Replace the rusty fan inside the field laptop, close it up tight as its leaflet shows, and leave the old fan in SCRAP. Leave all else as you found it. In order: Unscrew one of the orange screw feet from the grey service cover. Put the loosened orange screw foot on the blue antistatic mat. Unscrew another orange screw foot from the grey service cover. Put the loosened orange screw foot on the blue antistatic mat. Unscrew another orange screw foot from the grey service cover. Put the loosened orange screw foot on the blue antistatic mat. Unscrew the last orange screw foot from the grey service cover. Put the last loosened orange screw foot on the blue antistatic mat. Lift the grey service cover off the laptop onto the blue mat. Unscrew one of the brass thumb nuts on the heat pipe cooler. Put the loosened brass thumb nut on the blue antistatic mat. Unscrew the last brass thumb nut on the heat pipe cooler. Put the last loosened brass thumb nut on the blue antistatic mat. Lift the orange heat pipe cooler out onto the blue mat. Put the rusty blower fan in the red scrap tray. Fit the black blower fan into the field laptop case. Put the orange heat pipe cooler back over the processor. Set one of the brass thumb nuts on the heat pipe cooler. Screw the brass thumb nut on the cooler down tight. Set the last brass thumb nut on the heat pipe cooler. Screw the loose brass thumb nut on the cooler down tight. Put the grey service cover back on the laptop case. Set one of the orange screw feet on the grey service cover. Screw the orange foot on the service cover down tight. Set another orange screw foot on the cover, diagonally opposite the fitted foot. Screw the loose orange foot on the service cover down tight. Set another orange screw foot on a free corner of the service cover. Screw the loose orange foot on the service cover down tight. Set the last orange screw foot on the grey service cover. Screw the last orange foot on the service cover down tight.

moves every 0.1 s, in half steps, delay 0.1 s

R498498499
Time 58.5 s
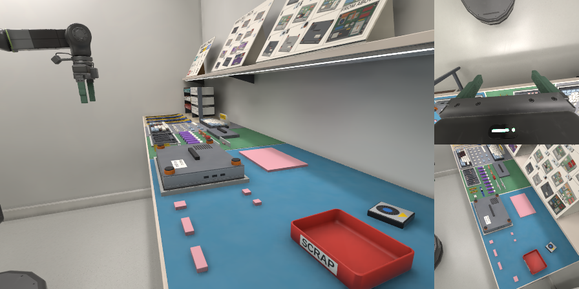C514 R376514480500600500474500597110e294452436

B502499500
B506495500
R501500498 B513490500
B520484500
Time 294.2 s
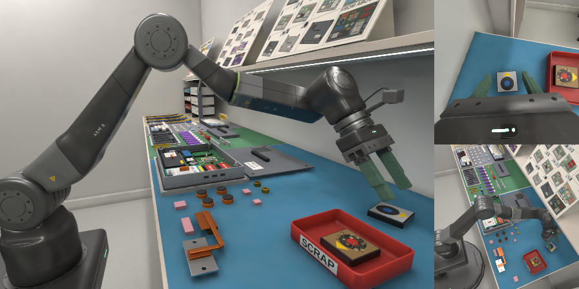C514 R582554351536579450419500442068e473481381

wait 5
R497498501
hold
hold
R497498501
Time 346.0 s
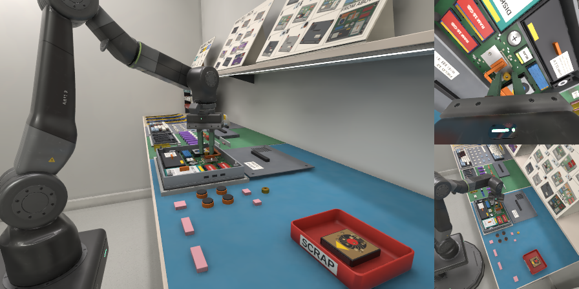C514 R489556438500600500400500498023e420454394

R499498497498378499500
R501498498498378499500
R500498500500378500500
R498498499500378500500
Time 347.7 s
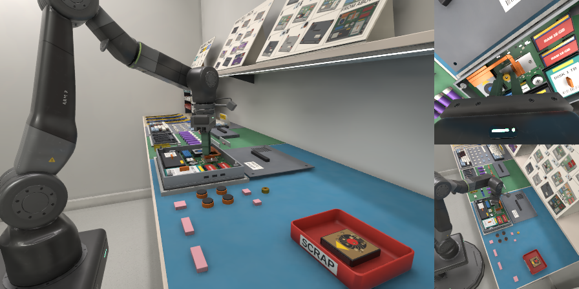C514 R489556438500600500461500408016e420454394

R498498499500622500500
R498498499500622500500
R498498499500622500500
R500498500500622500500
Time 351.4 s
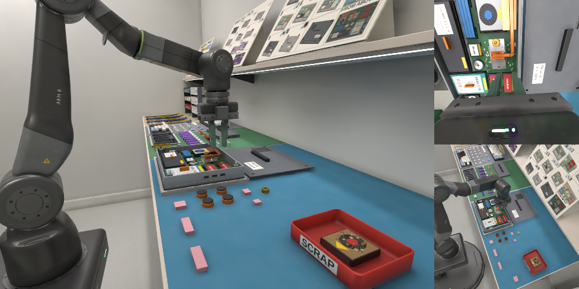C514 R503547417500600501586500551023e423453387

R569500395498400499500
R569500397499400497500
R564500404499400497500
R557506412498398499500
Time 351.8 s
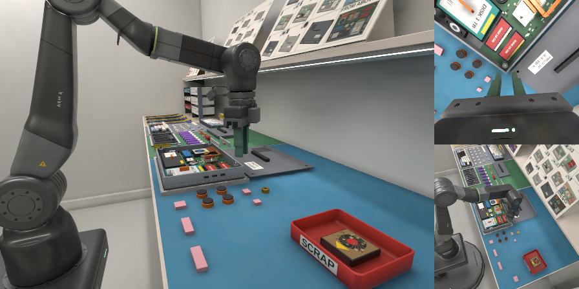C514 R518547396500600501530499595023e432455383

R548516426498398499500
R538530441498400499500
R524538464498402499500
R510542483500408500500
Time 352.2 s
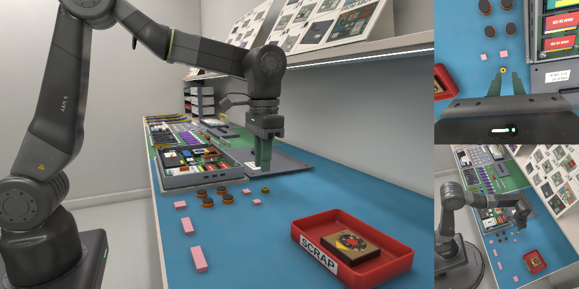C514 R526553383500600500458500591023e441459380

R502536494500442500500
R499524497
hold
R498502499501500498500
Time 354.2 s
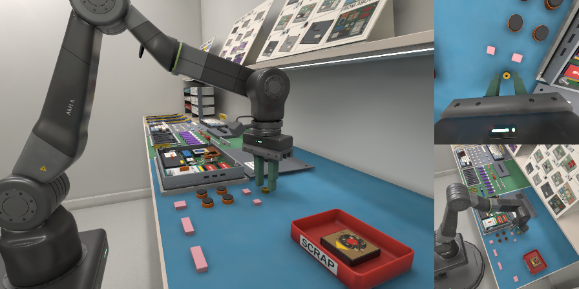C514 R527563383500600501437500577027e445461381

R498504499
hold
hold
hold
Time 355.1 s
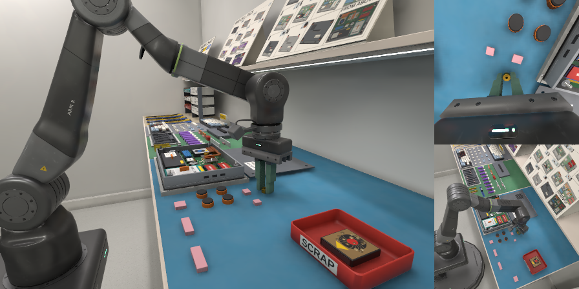C514 R526564383500600500437500577017e445461381

hold
R500490500500486500500
R498472499500460500500
R494450504500434500500
R486430514500414500500
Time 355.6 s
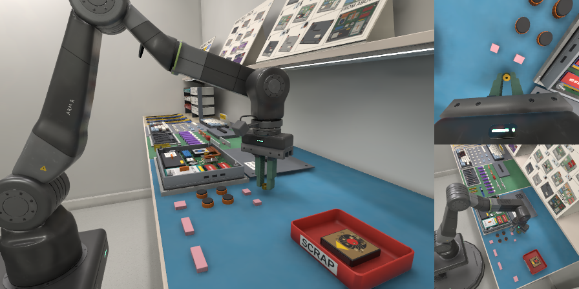C514 R526559383500600500418500558017e443460381

R470428536500404500500
R448442562500400500500
R430464583500400500500
R424484594500400500500
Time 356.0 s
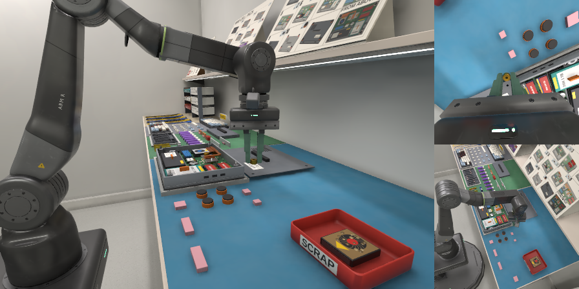C514 R517547395500600500401500489017e431455382

R424498594500400500500
R428502589500400500500
R434502578502400501500
R442502566501400503500
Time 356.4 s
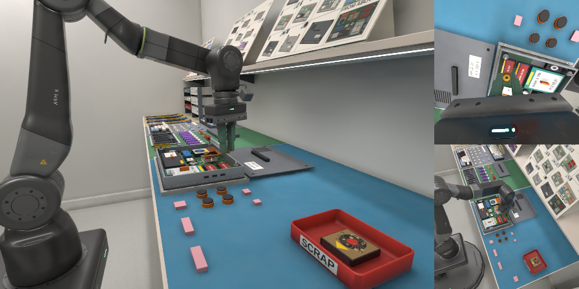C514 R502547414501600500434500425017e421452385

R455506556499402502500
R463512544500402500500
R475516529502424501500
R488518510502462501500
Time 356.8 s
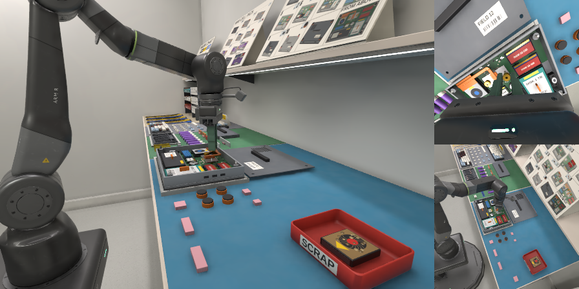C514 R493549424500600500495500400017e418452387

R497516501
R501508498
hold
hold
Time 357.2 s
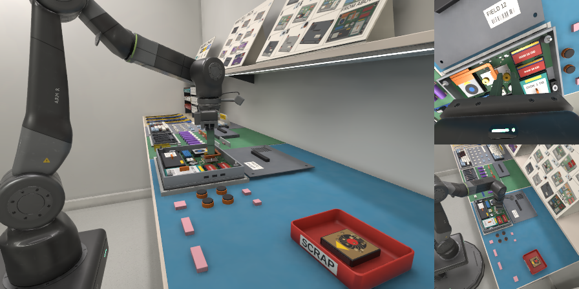C514 R493551424500600500499500400017e418452388

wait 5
R501506498
R501514498
R499518497
R499516497
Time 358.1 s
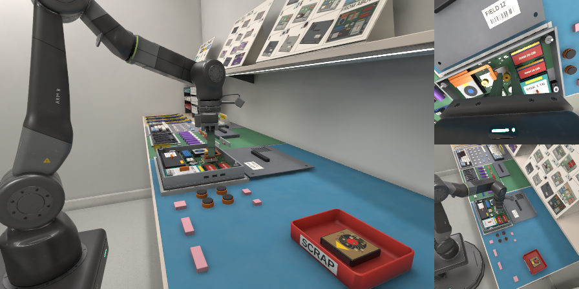C514 R494554424500600500499500400017e419452388

R498512499
R500508500
hold
hold
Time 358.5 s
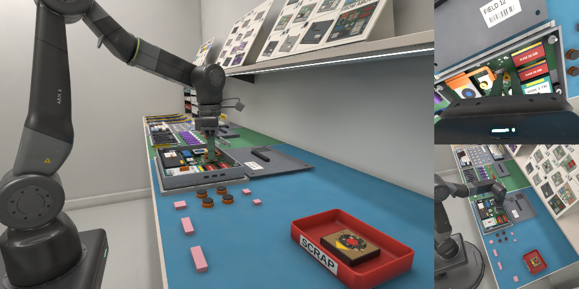C514 R494556424500600500499500400017e420453389

R499502497500506500500
R499504497500518500500
R499504497500558500500
R499504497500598500500
R499504497500618500500
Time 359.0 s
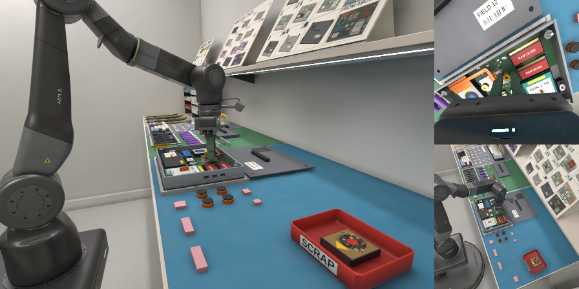C514 R494556424500600500471500404017e420453389

R499504497500622500500
R499504497500624500500
R499504497500624500500
R499504497500624500500
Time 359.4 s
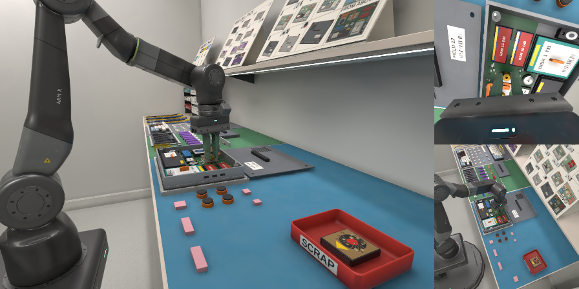C514 R493556424500600500407501462017e420453389

R499504497500624500500
R499504497499622502500
R499504497499622502500
R499504497500624500500
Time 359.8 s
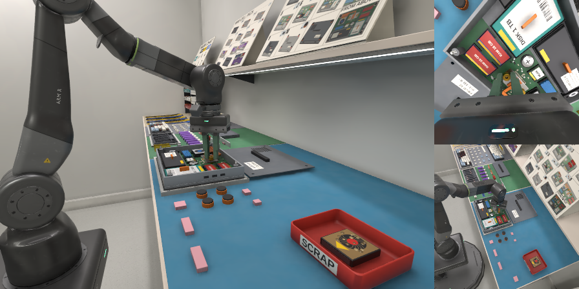C514 R493556424500600500413500548017e420453389

R501502498500624500500
R501502498500624500500
R501502498500624500500
R501502498500622500500
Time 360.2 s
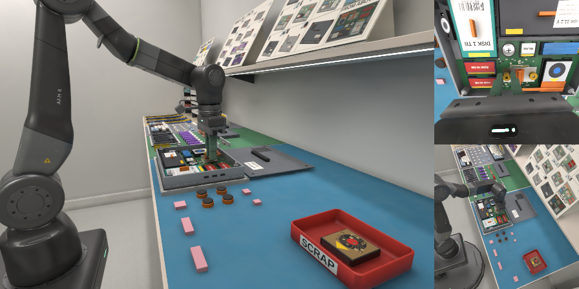C514 R493556424500600500484500599017e420453389

R501502498500622500500
R501502498500624500500
R501502498500624500500
R501500498500624500500
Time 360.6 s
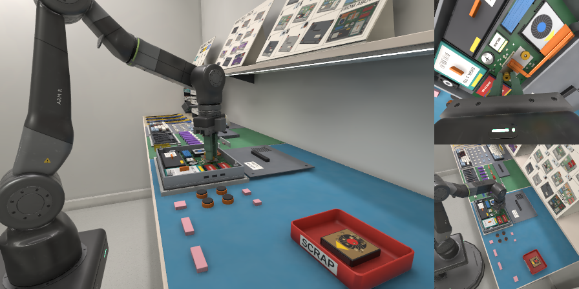C514 R493556424500600500567500574017e420453389

R501500498500624500500
R501500498500624500500
R501500498498622499500
R501500498498622499500
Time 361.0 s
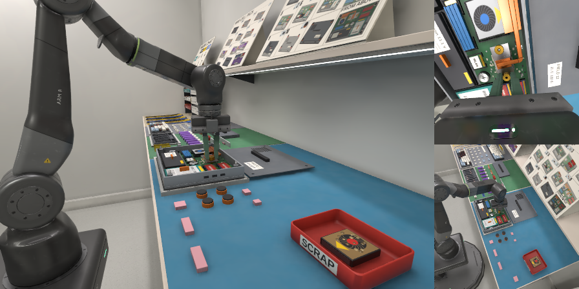C514 R493556424500600500600500494017e420453389

R501500498500614500500
R499500497501574498500
hold
hold
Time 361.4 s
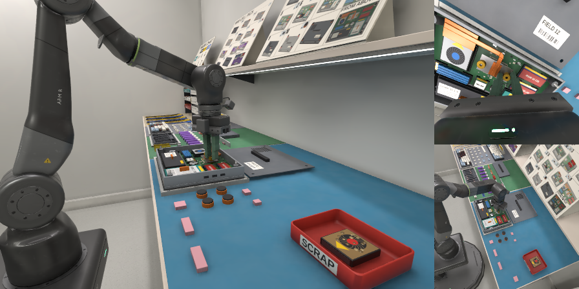C514 R493556424500600500575500434017e420453389

hold
R499500497500494500510
R499500497500480500506
R499500497500442500500
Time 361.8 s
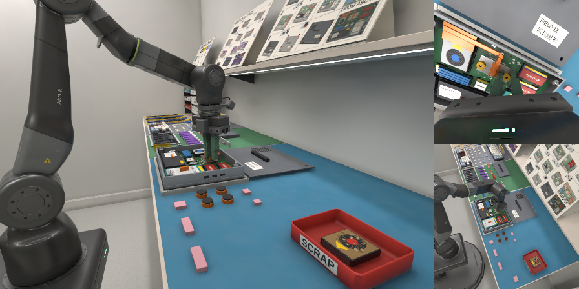C514 R493556424500600500579500439023e420453389

R500500500500402500500
R500498500500382500500
R498498499500378500500
R498498499500378500500
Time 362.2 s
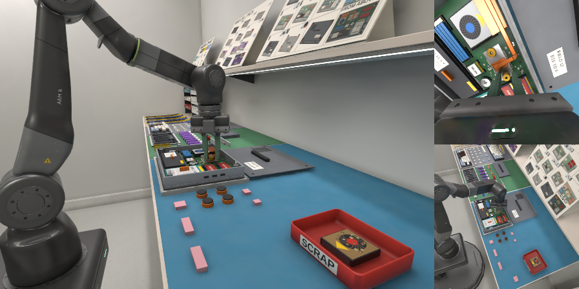C514 R494556424500600500599500513023e420453389

R498498499500378500500
R500498500500378500500
R500498500500378500500
R500500500500378500500
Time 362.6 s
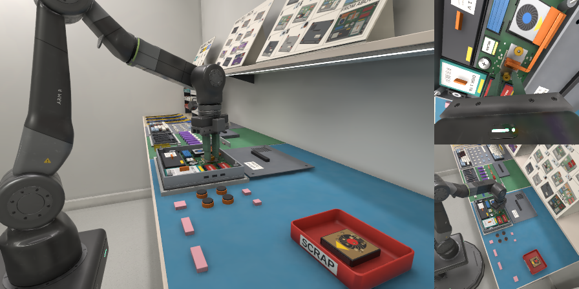C514 R494556424500600500552500586023e420453389

R499500497500378500500
R499500497500378500500
R498498499500378500500
R498498499500378500500
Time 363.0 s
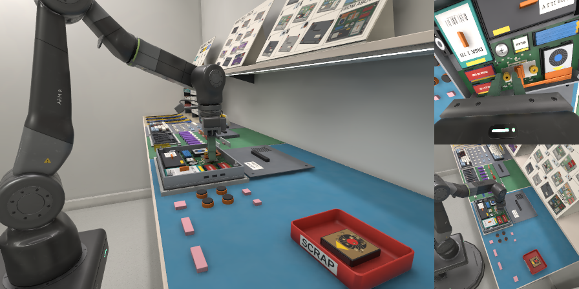C514 R493556424500600500465500594023e420453389

R500498500500378500500
R501500498500378500500
R498500499500378500500
R498498499500378500500
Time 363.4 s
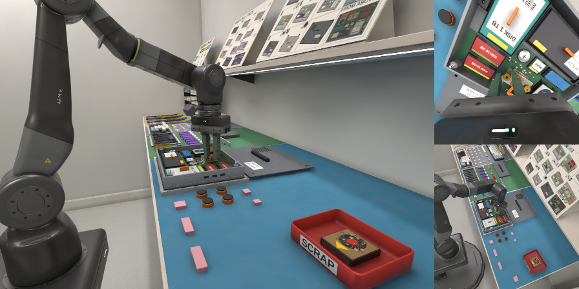C514 R494556424500600500405500532023e420453389

R498498499500378500500
R501500498500378500500
R499500497500378500500
R498498499500378500500
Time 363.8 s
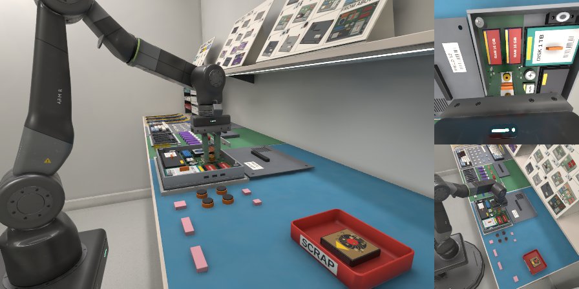C514 R494556424500600500416500446023e420453389

R498498499500378500500
R500498500500378500500
R500500500500378500500
R498500499500378500500
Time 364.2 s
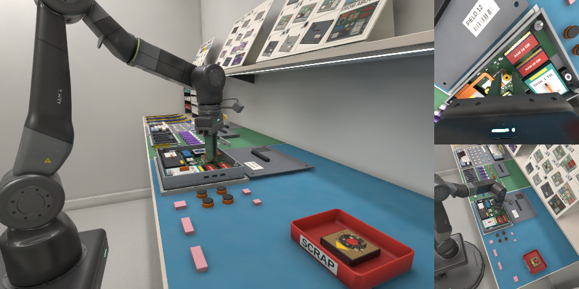C514 R494556424500600500490500400023e420453389

R499500497500386500500
R499498497502428501500
hold
R500498500500496500500
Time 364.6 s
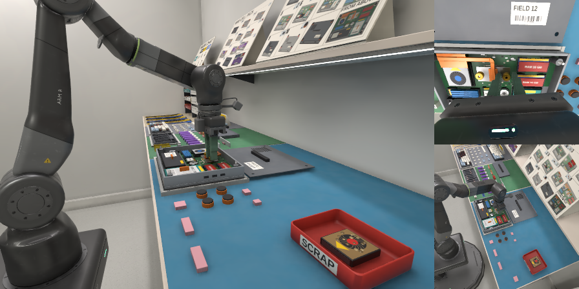C514 R494556424500600500543500410023e420453389

hold
R498500499500502500489
R498500499500506500500
R498498499500520500500
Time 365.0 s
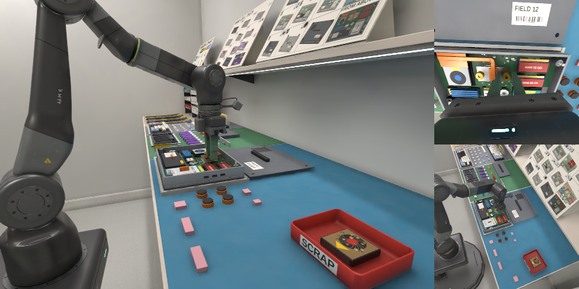C514 R493556424500600500542500409017e420453389

R499498497500558500500
R499498497501598498500
R498498499500618500500
R498498499500622500500
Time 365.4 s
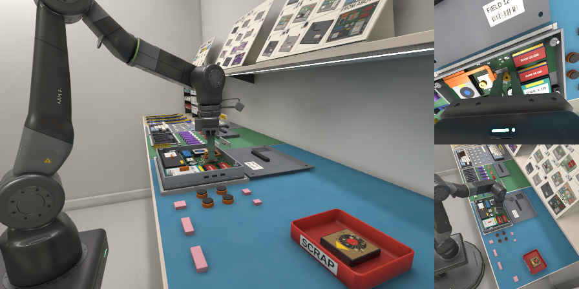C514 R493556424500600500482500402017e420453389

R500498500500622500500
R500498500500622500500
R500498500500622500500
R500498500500622500500
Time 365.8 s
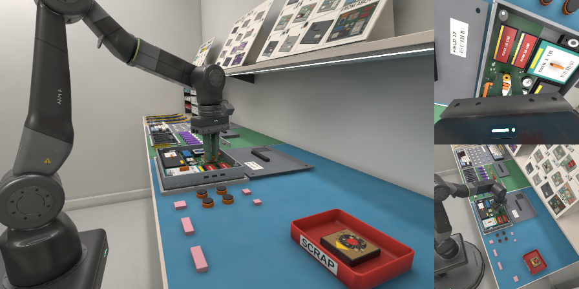C514 R493556424500600500412500453017e420453389

R500498500500622500500
R500498500500622500500
R500498500500622500500
R500498500500622500500
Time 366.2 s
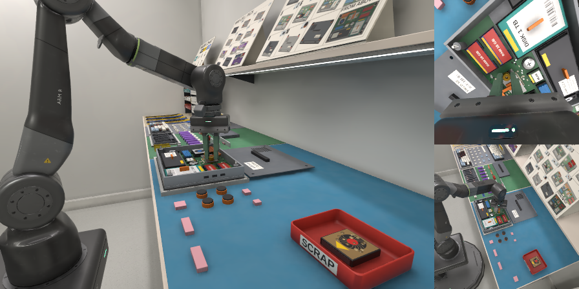C514 R493556424500600500408500539017e420453389

R500498500500622500500
R500500500500622500500
R500500500501622498500
R501500498501622498500
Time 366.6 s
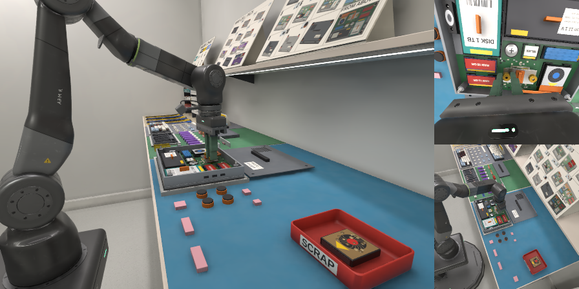C514 R493556424500600500473500596017e420453389

R501500498500622500500
R501500498500622500500
R500500500500622500500
R500500500500622500500
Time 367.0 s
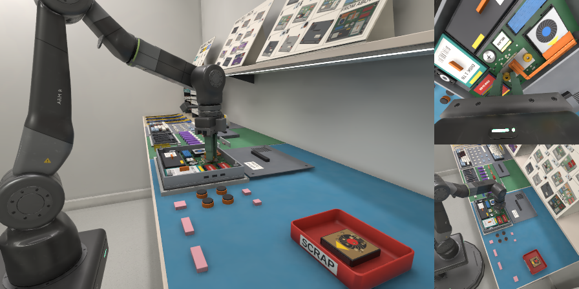C514 R493556424500600500558500581017e420453389

R501500498500622500500
R501500498500622500500
R501500498498622499500
R501500498498622499500
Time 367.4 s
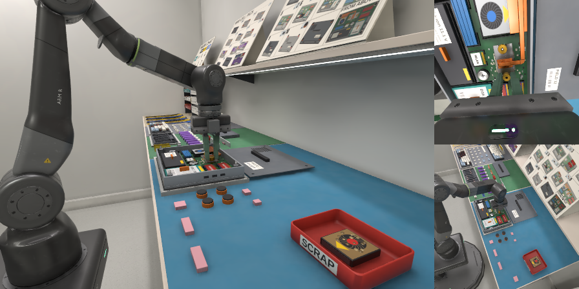C514 R493556424500600500600500505017e420453389

R501500498500622500500
R501500498501614498500
R501500498501572498500
R501500498500528500500
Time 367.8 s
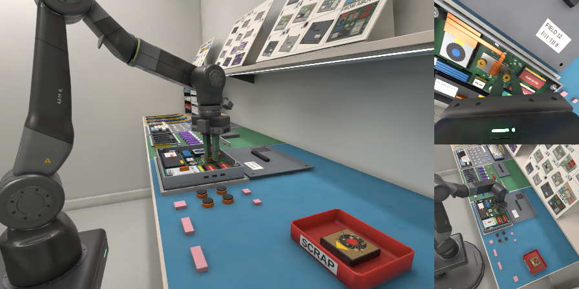C514 R493556424500600500577500436017e420453389

hold
hold
R501500498501492498510
R501500498501480498506
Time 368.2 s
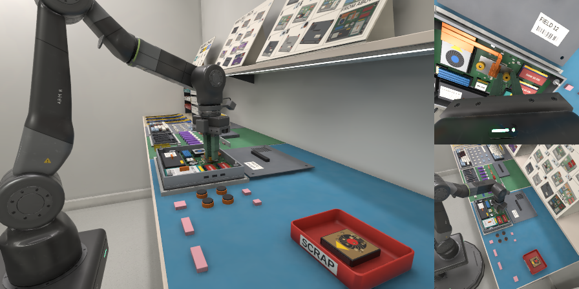C514 R493556424500600500576500435017e420453389

R501500498500440500500
R501500498498400499500
R499500497498380499500
R496498499500378500500
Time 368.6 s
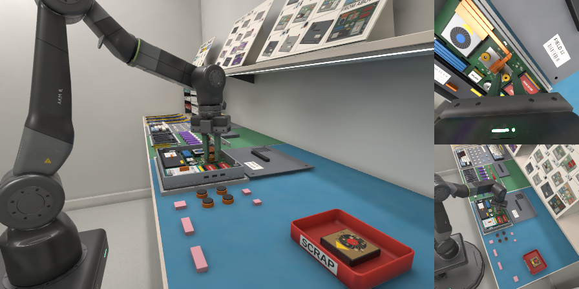C514 R494556424500600499600500491023e420453389

R498498499500378500500
R500498500500378500500
R498498499499378502500
R498498499499378502500
